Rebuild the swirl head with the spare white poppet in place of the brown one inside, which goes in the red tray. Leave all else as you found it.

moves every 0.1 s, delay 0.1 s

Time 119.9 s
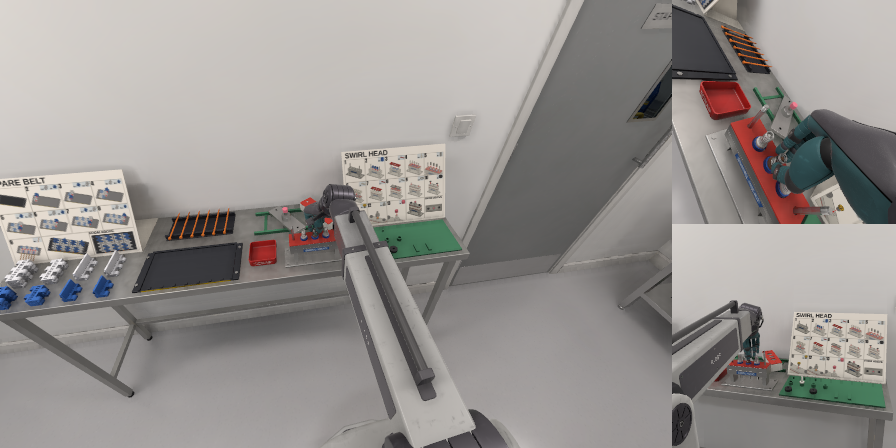C543 R484663419500600500438500579009t515536622i521562623m504559623r488552620l473559608e511615375 E488543

Rt500501500i500501501m500498500r500501500l500497500
Rt501506497i499500500m500499499r500503500l499500500
Rt501509497i500498500l500501500
Rt500505498i500498500l500501500
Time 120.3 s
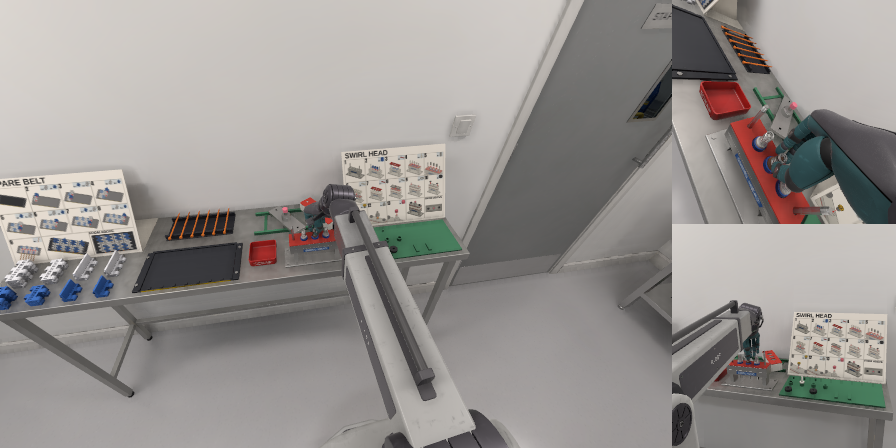C543 R484663419500600500438500579007t516538622i521562623m504559623r488554620l472557608e511615375 E488543

R501496501i500496499m501497499
R501490501m501496499l500499500
R501483501
R501478501
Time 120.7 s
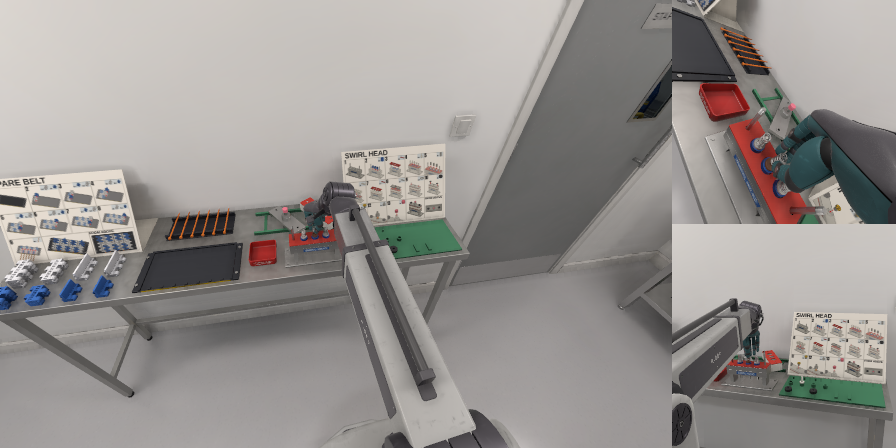C543 R484659419500600500438500579007t515538622i521561622m504558623r488555620l472557607e511612375 E488543

R501474501t500505498i500498500
R505473502499501501500t500506498
R517477505499504501500
R531485509500507500500
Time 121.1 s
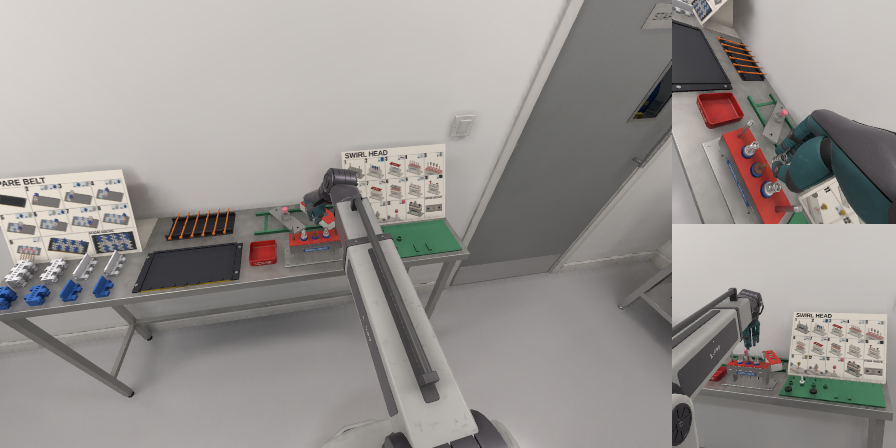C543 R487649420499600500440500580007t515538622i521562623m504558623r488555620l472556607e513603376 E488543

R544493512500510500500
R553499514500513500500
R556504515500514500500i500497499
R556508514500514499500t500506498
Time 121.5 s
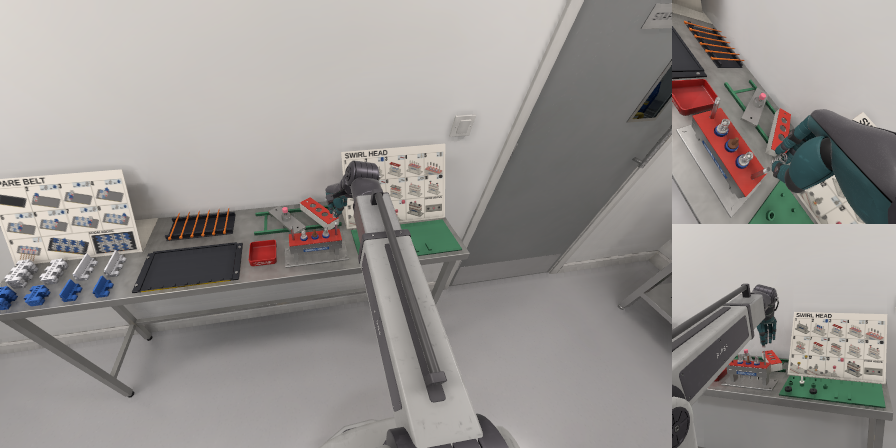C543 R507647425499600500454500589007t515538622i521562623m504558623r488555620l472556607e527602378 E488543

R554516513500514499500
R551524512500514499500
R546532510500513500500
R541538508500511499500
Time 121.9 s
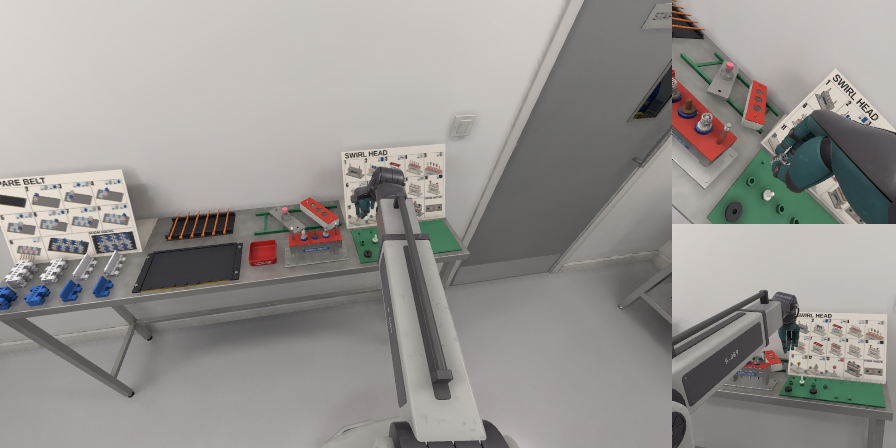C543 R528656430499600499472500596007t515538622i522561622m504558623r488555620l472556607e540610380 E488543

R532537506500508499500
R522533505500506499500
R512528503
R505523501500502499500
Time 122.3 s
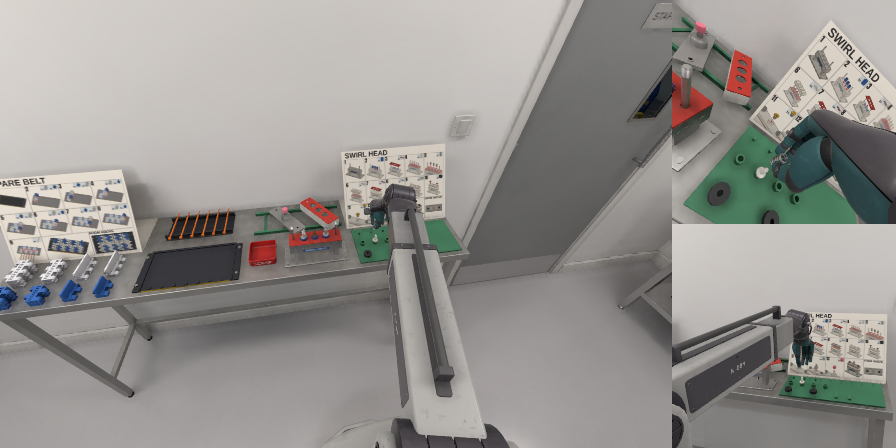C544 R538670432499600499481501598007t515538622i522561622m504558623r488555620l472556607e546621381 E488543

R502514500
hold
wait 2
R500500501
hold
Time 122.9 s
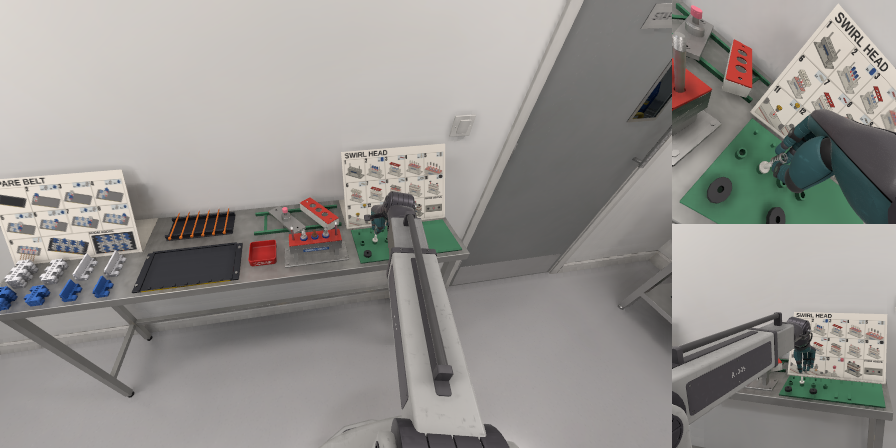C543 R538674432500600499482501598007t515538622i522561622m504558623r488555620l472556607e546624381 E488543

R499500501
hold
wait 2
R501503502
R502506503
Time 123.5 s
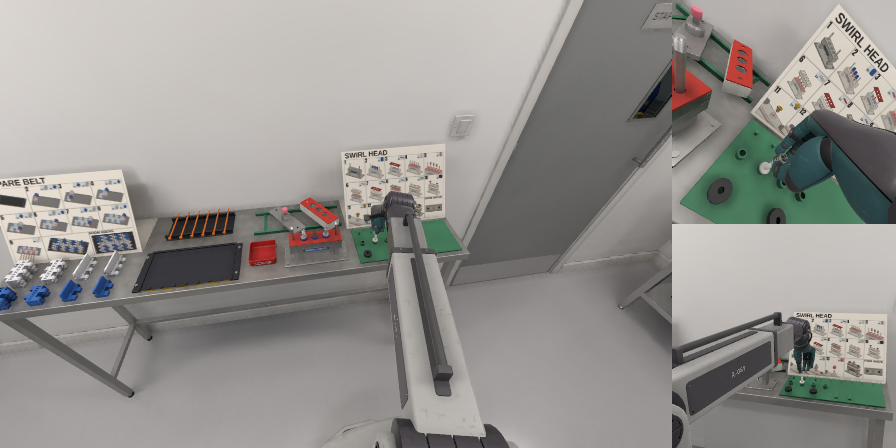C543 R538674432500600499482501598007t515538622i522561622m504558623r488555620l472556607e546624381 E488543

R502508503501500500500
R502508502m500496498
R501508501
R500508501
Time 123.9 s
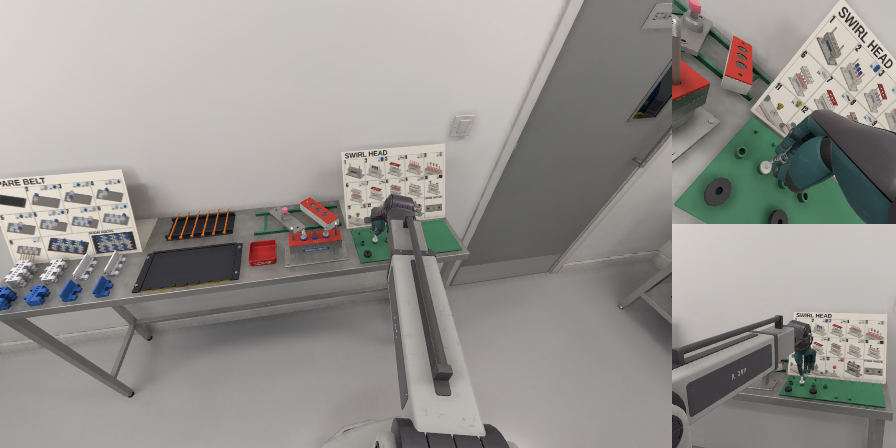C543 R539677433500600500482500598007t515538622i522561622m504558623r488555620l472556607e546627381 E488543

R500508501
R500510501
R500511500
R500510500
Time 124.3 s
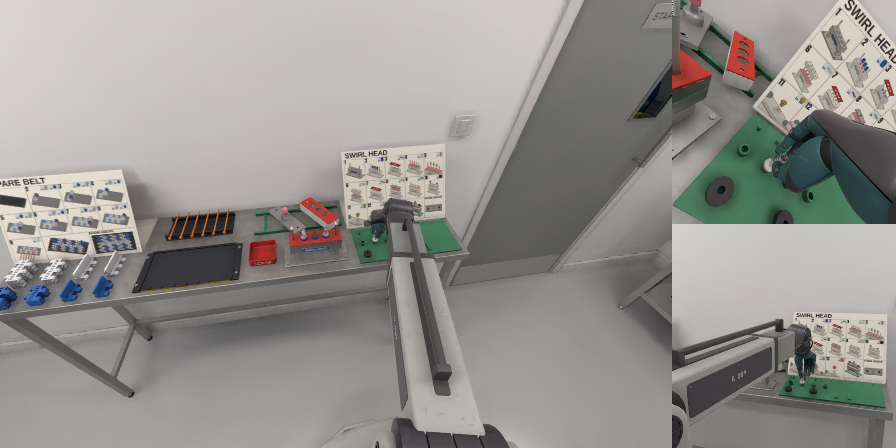C543 R538681433500600500482500598007t515538622i522561622m504558623r488555620l472556607e546630381 E488543

R500506501
hold
hold
hold
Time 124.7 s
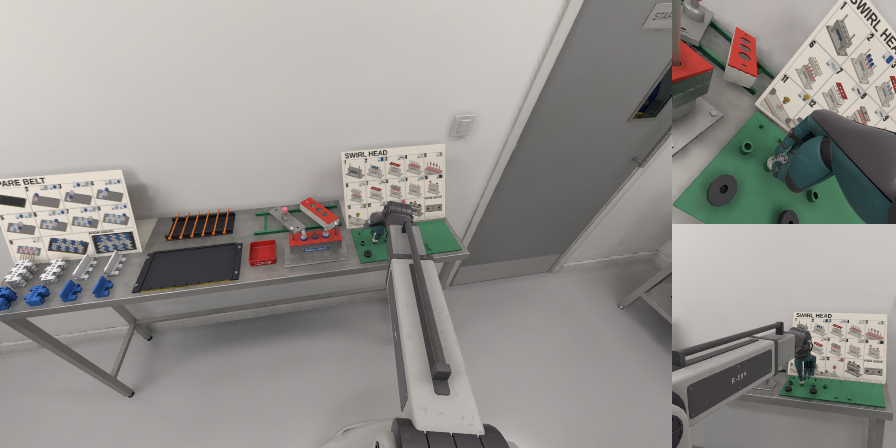C543 R538683433500600500482500598007t515538622i522561622m504558623r488555620l472556607e546632381 E488543

Rt500503499i500498500m500498499
Rt500500499i500499500m500499500
Rt500499500i500501500m500501500r500501500l500501500
hold
Rt500499500i500502500m500502500r500502500l500502500
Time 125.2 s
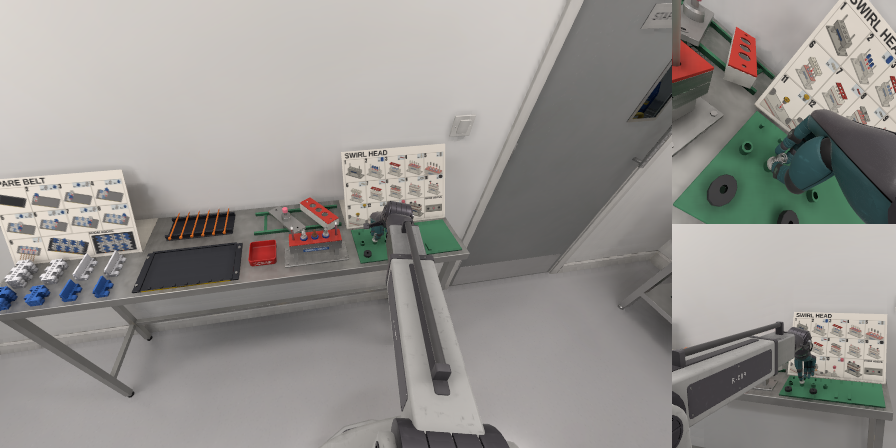C543 R538683433500600500482500598009t515536622i522562623m504559623r488556620l472557607e546632381 E488543

Rt500499500i500502500r500502500l500502500
Rt500495500i500505500m500506500r500505500l501504500
Rt500492500i500508500m500508500r500509500l500508500
Rr500509499l500508500
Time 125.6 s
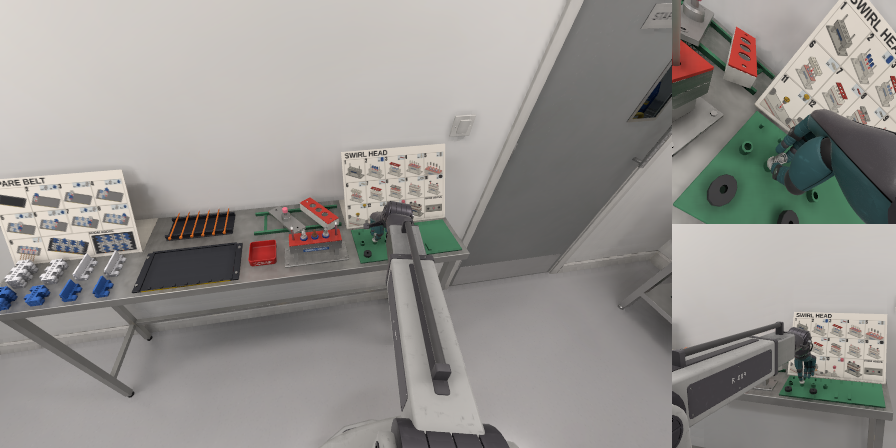C543 R538683433500600500482500598016t515533622i522566623m504563623r487559620l473560608e546632381 E488543

Rt500495500r500508500l501506500
Ri499500500r500504500l500506500
hold
R501495500t500498500i499500500m500503500r500502500l499504500
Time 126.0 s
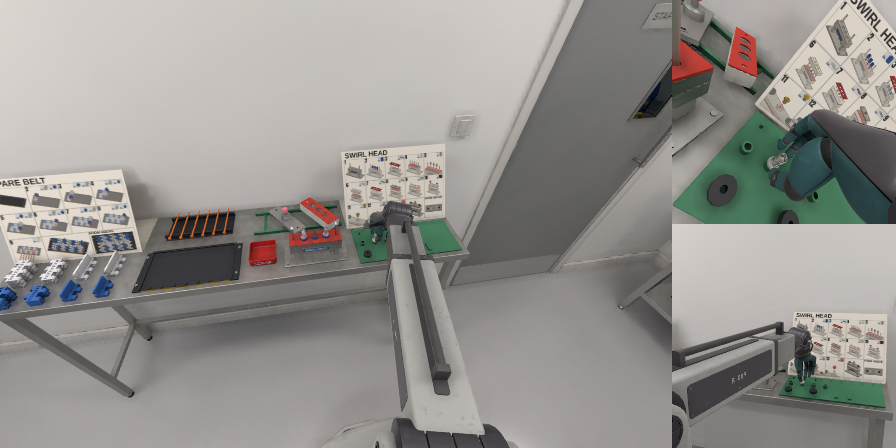C543 R538683433500600500482500598027t515527622i521571623m504568623r487568620l473569608e546632381 E488543

R501486500i500500501
R499478500t500497500m500503500r500503500l500503500
R496473500499499500500
R489469499500497500500
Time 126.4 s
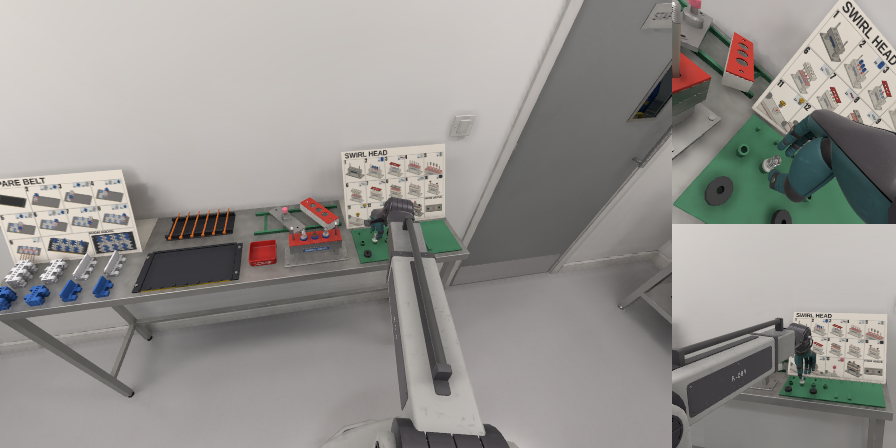C543 R538675433500600500482500598031t515525622i521571624m504571623r487571620l472573608e546625381 E488543

R479464497500494501500
R470460494500492501500
R463458493500490500500
R456462491500488500500
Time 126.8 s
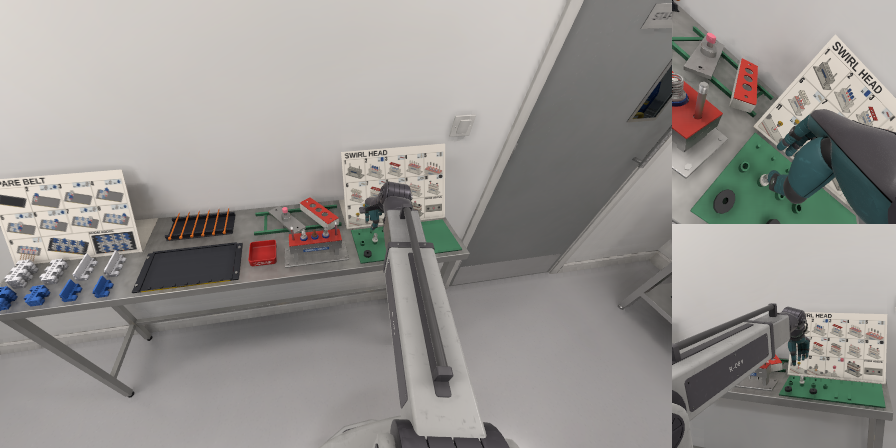C544 R529661431500600500473499596032t515524622i521571624m504571623r487572620l472574608e539612380 E488543

R450470489499487500500
R446481488499486501500
R443490488500486501500
R442496487500486501500
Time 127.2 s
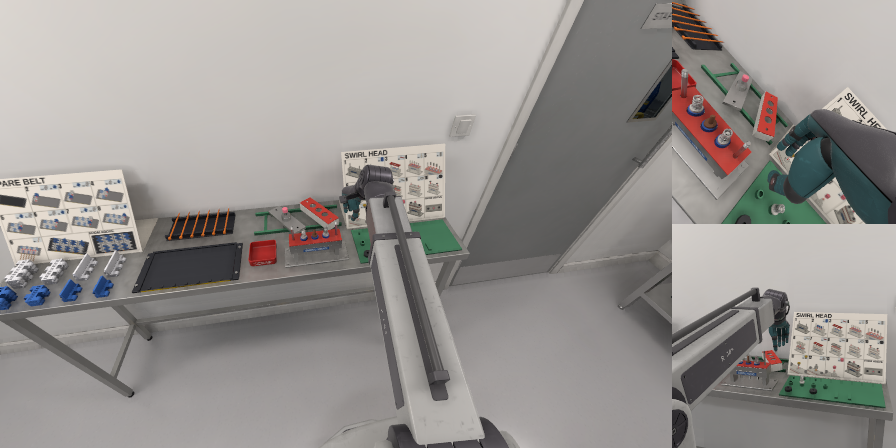C543 R508650426500600500456500590032t515524622i521571624m504571623r487572620l472574608e525604378 E488543

R442499487500486501500
R452507489499488501500
R467518493499491500500
R483527496500495501500
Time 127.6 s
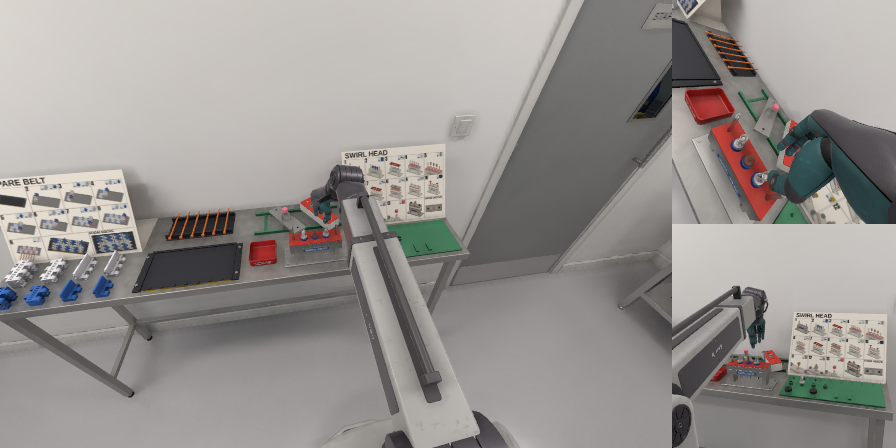C543 R486651420500600500440500580032t515524622i521571624m504571623r487572620l472574608e511606376 E488543

R494531499500498501500
R500528500
R501522501
R501517501
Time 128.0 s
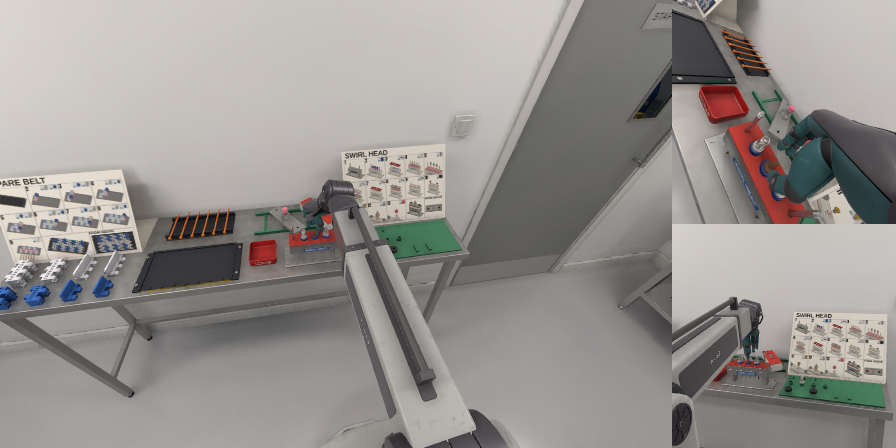C543 R483663419500600500438500578032t515524622i521571624m504571623r487572620l472574608e510615376 E488543

R501514501
R501511500
hold
hold
